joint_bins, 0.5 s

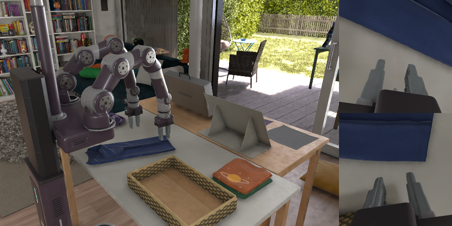R joints -10 40 30 88 0 22 -75, 456 -122 906, 1 0 -100, 100 -9 1, 34. L joints -12 45 16 107 1 12 -84, 412 114 902, -1 0 -100, -100 8 1, 33. Torso joints 803. Base. Camera -378 -1197 1602, 58 72 -38, 78 -63 0

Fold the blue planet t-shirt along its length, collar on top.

127 128 128 128 126 129 130 84 128 128 128 127 128 129 127 91 128 128 128 128
